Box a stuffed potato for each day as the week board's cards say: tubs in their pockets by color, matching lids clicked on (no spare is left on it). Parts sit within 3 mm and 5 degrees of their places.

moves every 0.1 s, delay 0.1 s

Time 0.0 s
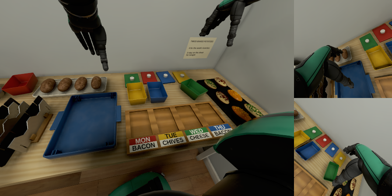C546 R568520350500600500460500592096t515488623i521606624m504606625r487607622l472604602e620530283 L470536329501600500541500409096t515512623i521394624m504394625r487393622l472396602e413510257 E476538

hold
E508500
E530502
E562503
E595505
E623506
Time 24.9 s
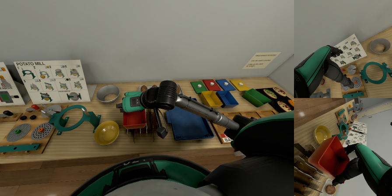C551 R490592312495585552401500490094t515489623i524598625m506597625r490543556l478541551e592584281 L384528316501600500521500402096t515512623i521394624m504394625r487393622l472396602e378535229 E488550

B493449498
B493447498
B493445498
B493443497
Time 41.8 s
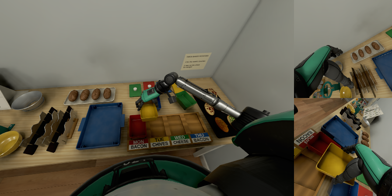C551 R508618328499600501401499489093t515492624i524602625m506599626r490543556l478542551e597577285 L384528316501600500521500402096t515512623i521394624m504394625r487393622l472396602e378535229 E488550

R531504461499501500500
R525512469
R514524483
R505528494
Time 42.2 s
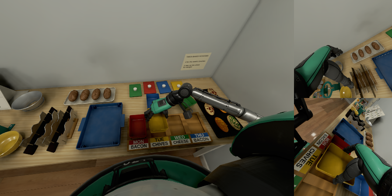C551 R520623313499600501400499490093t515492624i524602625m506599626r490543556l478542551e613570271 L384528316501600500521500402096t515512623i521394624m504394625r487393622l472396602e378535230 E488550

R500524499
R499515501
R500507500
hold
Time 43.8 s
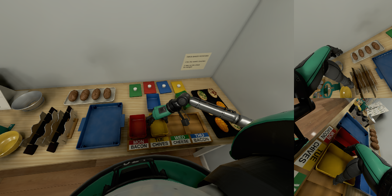C551 R521634313499600501400499491094t514491624i524602626m506599625r490543556l478542551e612573269 L384528316501600500521500402096t515512623i521394624m504394625r487393622l472396602e378535229 E488550

hold
hold
Rt501512502i500495501m500494500
Rt500504501i500498500m500498500
Rt500499500i500501500m500501500
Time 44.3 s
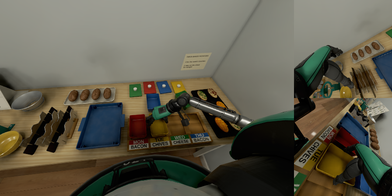C551 R521635313500600501400500491094t514491624i524602626m506599625r490543556l478542551e612573269 L384528316501600500521500402096t515512623i521394624m504394625r487393622l472396602e378535229 E488550

Rt500499500m500502500
Rt500499500i500502499m500503500
hold
R501499500
R501492500
R500484500
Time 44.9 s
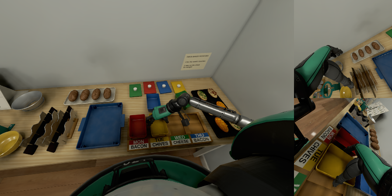C551 R521634313499600501400499492096t513487623i523602625m506602625r490543556l478542551e612573269 L384528316501600500521500402096t515512623i521394624m504394625r487393622l472396602e378535229 E488550

R500473501i501503499
R500467505t501501500m500503500r500499502l500499502
R497477522r500496504l500499504
R495492541500501499500t501500500m500503500r500499505l500499503
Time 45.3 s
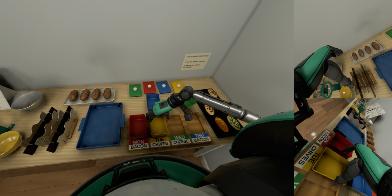C551 R521623315499600501400499491096t514489623i524601626m506603625r490543557l478541552e614570271 L384528316501600500521500402096t515512623i521394624m504394625r487393622l472396602e378535230 E488550

R494503551i500503499r500499503l501499505
R495507552500501500500r500501504
R495508552r500500504l501499504
R495508550501501500500l500500502
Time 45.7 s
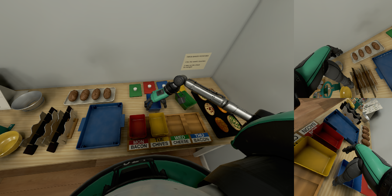C551 R519624336500600500400500493096t515489623i524603625m506605625r490541562l479540558e603575280 L384528316501600500521500402096t515512623i521394624m504394625r487393622l472396602e378535229 E488550

R495507546501501499500r500500502l500500501
R496507539501501499500
R497509528r500499501
R499510517r500499501
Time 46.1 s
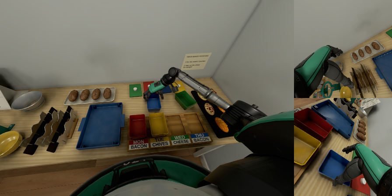C551 R517628355500600500400500494096t515489623i524603625m506605625r490541565l479539559e590576291 L384528316501600500521500402096t515512623i521394624m504394625r487393622l472396602e378535229 E488550

R500507508
hold
hold
hold
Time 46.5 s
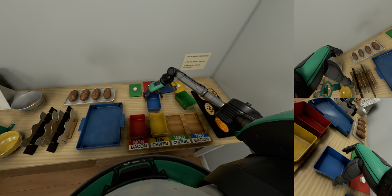C551 R517630358501600500400501494096t515489623i524603625m506605625r490540566l479539559e586577293 L384528316501600500521500402096t515512623i521394624m504394625r487393622l472396602e378535229 E488550

R499505499
R499510498500500501500
R499513498
R500514499
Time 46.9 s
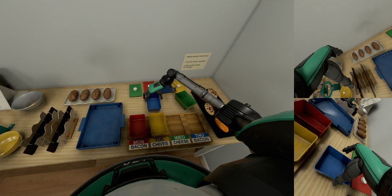C551 R516633357500600500400500494096t515489623i524603625m506605625r490540566l479539559e586577292 L384528316501600500521500402096t515512623i521394624m504394625r487393622l472396602e378535229 E488550

R500512499
R500508500
R500504500
hold
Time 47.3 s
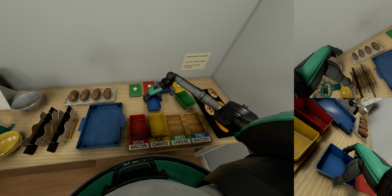C551 R516637357500600500400500494096t515488623i524603625m506605625r490540566l479539559e584579292 L384528316501600500521500402096t515512623i521394624m504394625r487393622l472396602e378535229 E488550

Ri500502499
hold
Rt500504502i500501500m500498500
Rm500495500
hold
Rt500498500m500495500
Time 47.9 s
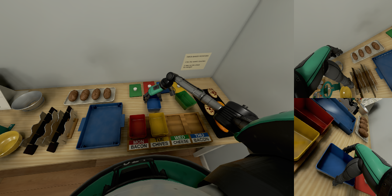C551 R516638357500600500400500494096t515490624i524604625m506602625r490540566l479539559e584579292 L384528316501600500521500402096t515512623i521394624m504394625r487393622l472396602e378535229 E488550

Rm500495500
Rt501506502i500497501m500499500
Rt501515504i500494502m500499501r500500498l500500499
Rt500520504i500492502m500496500r500500497l501500497
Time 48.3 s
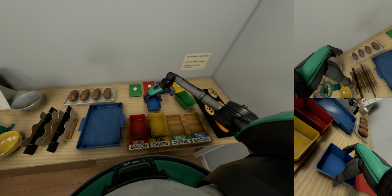C551 R516638357500600500400500494096t515488623i524604625m506599625r490540566l479539559e584579292 L384528316501600500521500402096t515512623i521394624m504394625r487393622l472396602e378535229 E488550

Rm500493500
Rt500515502i499491502m500492500r500500497
R500499500r500500497l500500498
R500496500l500500498
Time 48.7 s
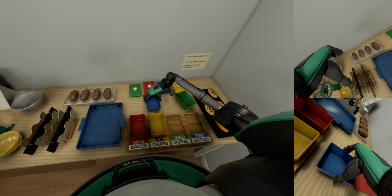C551 R516638357500600500400500494093t515494625i524603625m506601625r490540562l479539556e584579292 L384528316501600500521500402096t515512623i521394624m504394625r487393622l472396602e378535229 E488550

R500491500r500500497l500500498
R500483500l500501498
R501475499r500501497l500501498
R505466497
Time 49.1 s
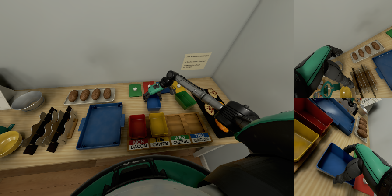C551 R516634357500600501400500494093t515494624i523602625m506600625r491540559l479540554e585578292 L384528316501600500521500402096t515512623i521394624m504394625r487393622l472396602e378535229 E488550

R511462493l500501498
R525470485r499501499
R537483477e539488480
R543493473500499500500
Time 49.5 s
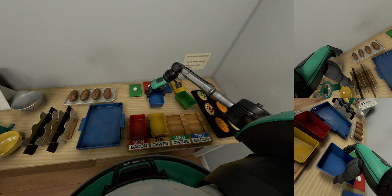C551 R524619353500600501400500494093t515494624i523602625m506600625r490541557l478541551e599573287 L384528316501600500521500402096t515512623i521394624m504394625r487393622l472396602e378535229 E488550

R545498472i500492502r500502499
R545500472499499500500
R545500473
R545501473499499500500
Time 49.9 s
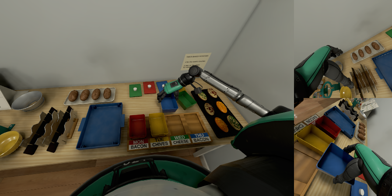C551 R541618342500600502400500493093t515494624i524602625m506600625r490543556l478541551e611568278 L384528316501600500521500402096t515512623i521394624m504394625r487393622l472396602e378535229 E488550

R545501473
R545500473499499500500t499513502
R545500473
R544503473499499500500
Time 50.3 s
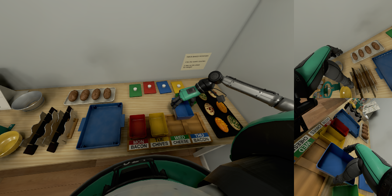C551 R560618331499600501400500492093t515494624i524602625m506600625r490543556l478541551e625551266 L384528316501600500521500402096t515512623i521394624m504394625r487393622l472396602e378535229 E488550

R541508474e501422506
R533517481e497464505
R524524488
R512526492t501513503m500492501
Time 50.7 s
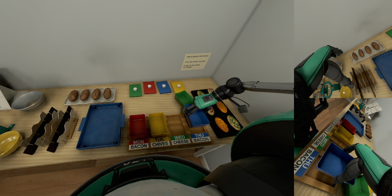C551 R578623320499600501400499491093t514494624i524602625m506600625r490543556l478541551e628524266 L384528316501600500521500402096t515512623i521394624m504394625r487393622l472396602e378535229 E488550

R504520498
R501511500500500499500
hold
hold
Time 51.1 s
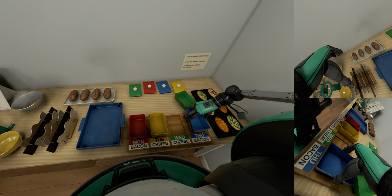C551 R580631319499600501400499491094t514492624i524602625m506600626r490543556l478541551e628530265 L384528316501600500521500402096t515512623i521394624m504394625r487393622l472396602e378535229 E488550

hold
R501500501
R503502502
R502503501
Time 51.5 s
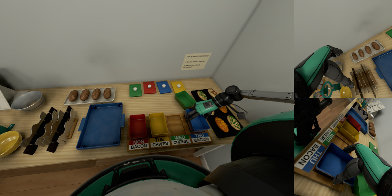C551 R581631319500600501400500491094t514492624i524602625m506600626r490543556l478541551e629530265 L384528316501600500521500402096t515512623i521394624m504394625r487393622l472396602e378535229 E488550

R501503500
R500504500
R500505500
R500505500
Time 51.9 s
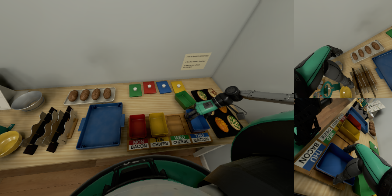C551 R581632319500600501400500491094t514492624i524602625m506600626r490543556l478541551e629532264 L384528316501600500521500402096t515512623i521394624m504394625r487393622l472396602e378535229 E488550

R500504500
R500503500
R500501500501500500500
Rt502515503i499493502m500493500
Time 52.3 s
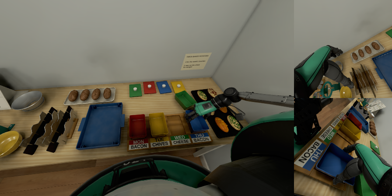C551 R581634319500600501400500491094t514492624i524602625m506600626r490543556l478541551e629535264 L384528316501600500521500402096t515512623i521394624m504394625r487393622l472396602e378535229 E488550

hold
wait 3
R500500499
Rt499514502
hold
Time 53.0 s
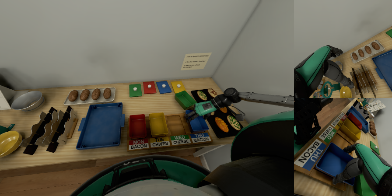C551 R581634319500600502400500491094t516493624i523603625m506600626r490543556l478541551e629534264 L384528316501600500521500402096t515512623i521394624m504394625r487393622l472396602e378535229 E488550

hold
R500500500
Rt500507501i500496501m500496500
Rt501500500i500501500m500500501
Rt500499500m500501500
Rt500499500i500502500m500502500
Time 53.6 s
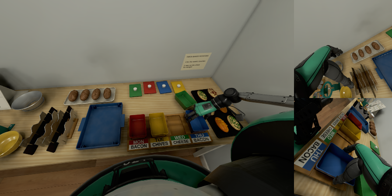C551 R581634319500600501400500491096t515492624i524604625m506601626r490543556l478541551e629534264 L384528316501600500521500402096t515512623i521394624m504394625r487393622l472396602e378535229 E488550

Rt500499500i500501500m500502500
Rt500499500i500501500m500503500
Rm500502500
hold
R500496500
